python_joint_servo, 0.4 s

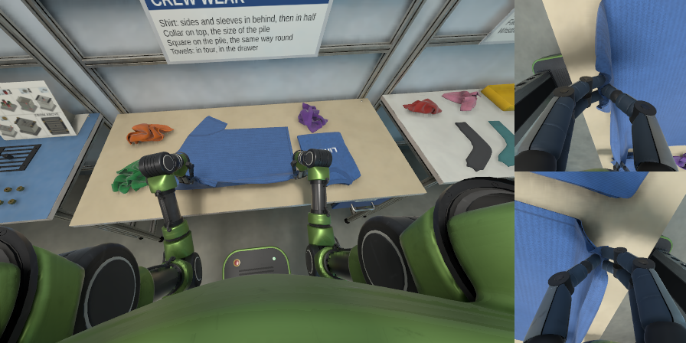R joints 7 -3 117 17 -77 155, 490 -239 892, -1 0 -100, -94 -33 1, 0, tips 0 -7 146, 12 9 146, -12 8 147. L joints 9 -1 128 15 -89 162, 472 251 967, -1 0 -100, 97 -26 0, 0, tips 0 9 145, 12 -2 147, -12 -1 145. Torso joints 650. Base. Head -6 60. Camera 99 -6 1639, 49 -5 -87, -10 -100 0
right.servo_j([0.121, -0.058, 2.034, 0.294, -1.344, 2.712])
right.gripper.move(0.000)
right.move_thumb(0.000, -0.007, 0.146)
right.move_index(0.012, 0.009, 0.146)
right.move_middle(-0.012, 0.008, 0.147)
left.servo_j([0.150, -0.021, 2.232, 0.261, -1.560, 2.820])
left.gripper.move(0.000)
left.move_thumb(0.000, 0.009, 0.145)
left.move_index(0.012, -0.002, 0.147)
left.move_middle(-0.012, -0.001, 0.145)
torso.move(0.650)
base.move(0.000, 0.000, 0.000)
head.move(-0.100, 1.052)

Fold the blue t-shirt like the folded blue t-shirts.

right.servo_j([0.116, 0.011, 1.963, 0.291, -1.341, 2.716])
right.move_thumb(0.000, 0.029, 0.121)
right.move_index(0.012, -0.018, 0.132)
right.move_middle(-0.012, -0.021, 0.131)
left.servo_j([0.114, 0.180, 2.000, 0.239, -1.519, 2.840])
left.move_thumb(0.000, -0.023, 0.124)
left.move_index(0.012, 0.025, 0.129)
left.move_middle(-0.012, 0.021, 0.131)
head.move(-0.102, 1.052)
